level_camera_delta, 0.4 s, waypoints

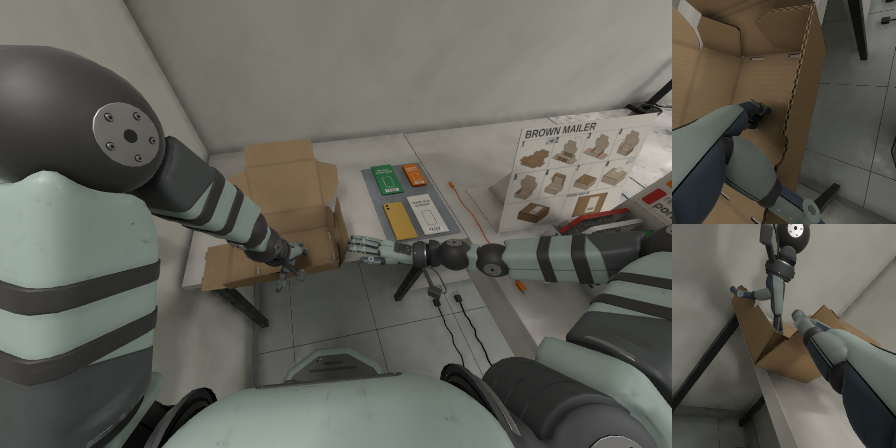R 90 545 256, -54 84 -2, -79 -50 35, 24, tips 46 87 62, 26 121 81, 3 128 86, -14 122 82. L -119 567 247, -12 95 -30, -33 -33 -89, 81, tips 13 31 89, 18 -110 90, 0 -116 88, -10 -111 88. Base. Head -5 54. Camera 1340, 0 81 58, 100 0 0

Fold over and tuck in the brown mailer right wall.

R501500500474511504501t500500500i496500500m501502497r500501499 L499506496496501501500t500499500i500501501m504508506r500501499 B500500500
